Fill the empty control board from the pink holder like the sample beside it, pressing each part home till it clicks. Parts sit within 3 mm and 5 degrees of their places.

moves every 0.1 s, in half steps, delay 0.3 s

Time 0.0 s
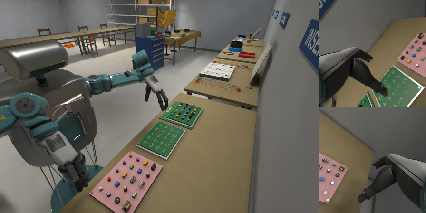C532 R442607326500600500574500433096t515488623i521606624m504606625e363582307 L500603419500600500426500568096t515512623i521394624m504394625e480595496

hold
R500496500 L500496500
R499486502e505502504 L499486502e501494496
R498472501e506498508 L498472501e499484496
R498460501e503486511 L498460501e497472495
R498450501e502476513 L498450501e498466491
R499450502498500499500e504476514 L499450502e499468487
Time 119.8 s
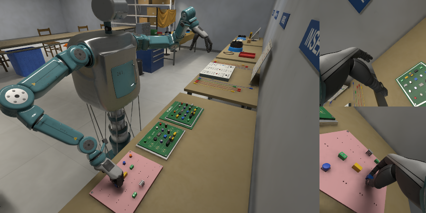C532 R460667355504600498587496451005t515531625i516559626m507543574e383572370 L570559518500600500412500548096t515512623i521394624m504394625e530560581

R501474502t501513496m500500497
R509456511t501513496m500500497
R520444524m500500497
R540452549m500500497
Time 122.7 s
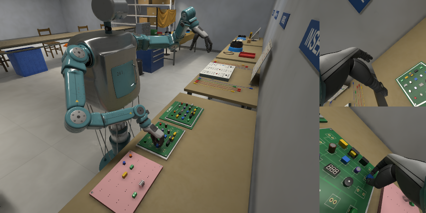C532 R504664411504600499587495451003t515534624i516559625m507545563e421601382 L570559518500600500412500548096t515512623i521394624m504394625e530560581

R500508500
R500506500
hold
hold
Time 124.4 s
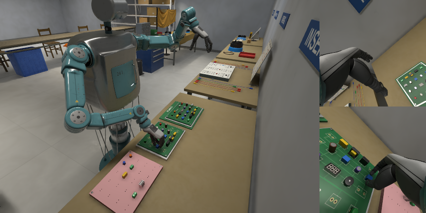C532 R503662410504600499587495451009t515529624i515564625m507543568e421601382 L570559518500600500412500548096t515512623i521394624m504394625e530560581

R408486459499500502500e417456462
R399498454m500500502e410448466
R400504457m500500502e410444474
R410512460m500500502
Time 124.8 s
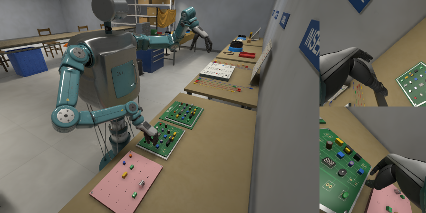C532 R491656404504600498587495451010t515529624i515564625m506543570e408594375 L570559518500600500412500548096t515512623i521394624m504394625e530560581

R424524468m500500502
R452538480499500502500m500500502
R478544490
R493538496
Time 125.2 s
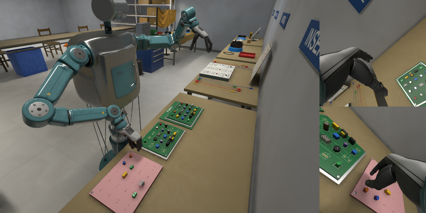C532 R470660396504600498587496451009t515529624i515564625m506543573e392584371 L570559518500600500412500548096t515512623i521394624m504394625e530560581

R498526499
R500512500
hold
hold
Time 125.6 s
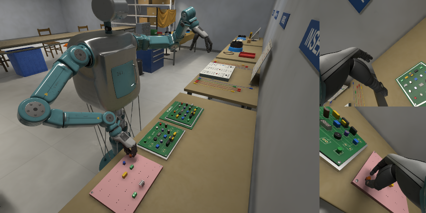C532 R469667395503600498587496451009t515529624i515564625m506543574e390586372 L570559518500600500412500548096t515512623i521394624m504394625e530560581

R500502500t500503500i500497500
R500502500502502501500t500505500i501495500
R500502500t500505500i501495500
Rt500505500i501495500
Rt500505500i500495500
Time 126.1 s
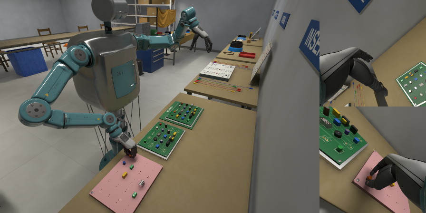C532 R469667395503600498587497451006t515531624i515562626m506543574e390586372 L570559518500600500412500548096t515512623i521394624m504394625e530560581

Rt500501500i500498500
Rt501505498i501495498
Rt501510496i502490496m500500497
Rt501514495i502487495
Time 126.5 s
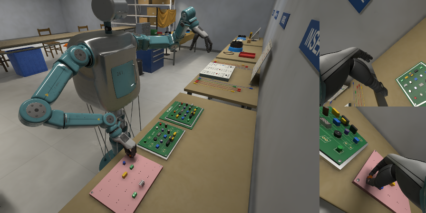C532 R469667395503600499587497451002t515534625i516559626m506543574e390586372 L570559518500600500412500548096t515512623i521394624m504394625e530560581

Rm500500497
R500490500m500500497
R501476502t502513496m500500497
R506458508m500500497
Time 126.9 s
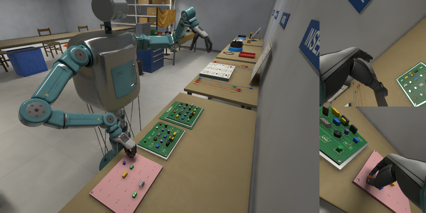C532 R469667395503600499587497451000t515535624i516558625m506543571e390586372 L570559518500600500412500548096t515512623i521394624m504394625e530560581

R513446518
R529452544m500500497
R545466569e557542510
R553482584500502500500e577562522
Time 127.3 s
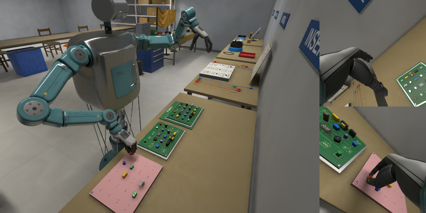C532 R471658398503600499587497450000t515535624i516558625m506543568e390584371 L570559518500600500412500548096t515512623i521394624m504394625e530560581

R556492587m500500497e584570534
R556498589498502499500e583570544
R553502584e581562550
R548512574m500501499e571550551
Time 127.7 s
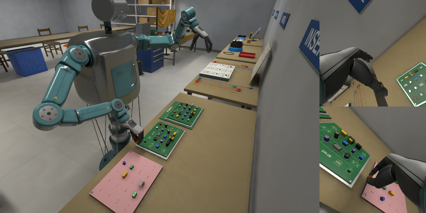C532 R480655413503600499586497450000t515535624i516558625m507544565e404595376 L570559518500600500412500548096t515512623i521394624m504394625e530560580

R539522561e555540547
R524530540
R511536520
R502534507
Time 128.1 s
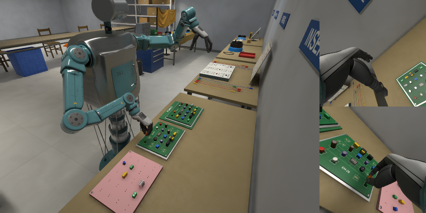C532 R491658429503600498586496449001t515535624i516558625m507544563e419606386 L570559518500600500412500548096t515512623i521394624m504394625e530559581

R500524500
hold
R501502498500502500500
R500500500
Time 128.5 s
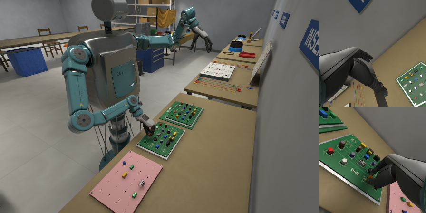C532 R492664431503600498586496449001t515535624i516558625m507545563e420609389 L570559518500600500412500548096t515512623i521394624m504394625e530560581

hold
hold
R499500502501502498500
R499502502501504498500
hold
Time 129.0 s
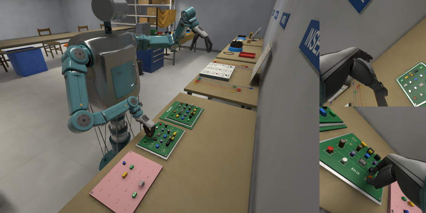C532 R492664431503600498586496449001t515535624i516558625m507545563e420609389 L570559518500600500412500548096t515512623i521394624m504394625e530560581

R500502500
R500506500
R500510500
R498512499
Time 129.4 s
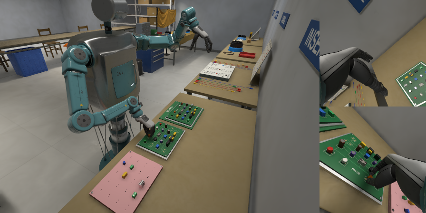C532 R491664431504600498585496447001t515535624i516558625m507545563e420610390 L570559518500600500412500548096t515512623i521394624m504394625e530560581

R496516499
R496516499
R494518498
R496510499
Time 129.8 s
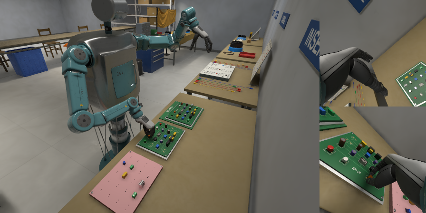C532 R491666431504600498585495447001t515535624i516557625m507545563e419610390 L570559518500600500412500548096t515512623i521394624m504394625e530560581

R500500500
hold
R500500500
hold
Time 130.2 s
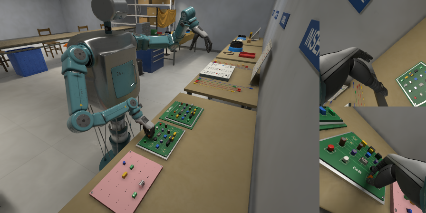C532 R491666431504600498585495447000t515536624i516558625m507545563e419611390 L570559518500600500412500548096t515512623i521394624m504394625e530560581

hold
R501500498t501509497i501491497
Rt500503499i500497499
Rt500499500i500501500
R500500500t500499500
Rt500499500i500502500
Rt500498500i500503500
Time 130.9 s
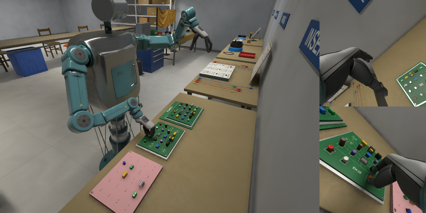C532 R491666431504600498585496447003t515534624i516559625m507545563e419611390 L570559518500600500412500548096t515512623i521394624m504394625e530560581

Rt500497500i499504500
R500498500
R500488500m500500503
R499476498m500499504e507488490
R494462484m500499508
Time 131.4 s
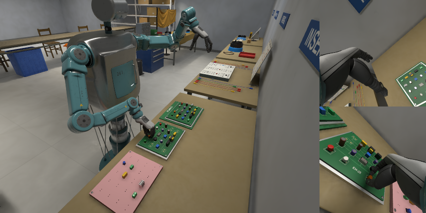C532 R491666431504600498585496447008t515531624i515563625m507545563e419611390 L570559518500600500412500548096t515512623i521394624m504394625e530560581

R486456463
R475466435500498500500
R467482412m500501503
R462494400499498502500m500500502
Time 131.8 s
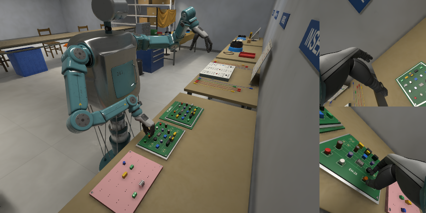C532 R489658426504600498585496447008t515530624i515564625m507543571e418607386 L570559518500600500412500548096t515512623i521394624m504394625e530559581

R462498400m500500502e431430449
R462500400500498500500m499500502
R462500400500498500500
R460500399
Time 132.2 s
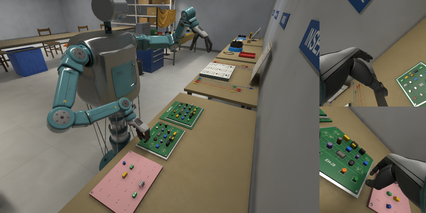C532 R482656408503600498586496448008t515530624i515564625m507543573e404595375 L570559518500600500412500548096t515512623i521394624m504394625e530560581

R460500399500498500500
R462502400
R463504402500498500500
R466510413500498500500
